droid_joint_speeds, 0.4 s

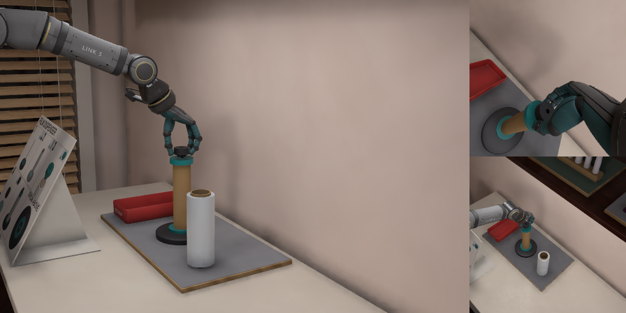R joints 8 39 6 72 -1 33 -6, 653 -17 985, -2 0 -100, 100 3 -2, 35, tips 13 16 105, 17 64 106, 2 63 105. Torso joints 555. Base. Camera 148 -1105 1241, 50 84 -22, 86 -51 1

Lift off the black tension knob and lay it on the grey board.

[-0.78, 0.30, -0.90, -0.35, -0.31, 0.61, 1.80, 0.75, 0.000, 0.027, 0.000, 0.000, -0.025, 0.000, 0.002, -0.022, 0.000, 0.000, 0.000, 0.000, 0.000]
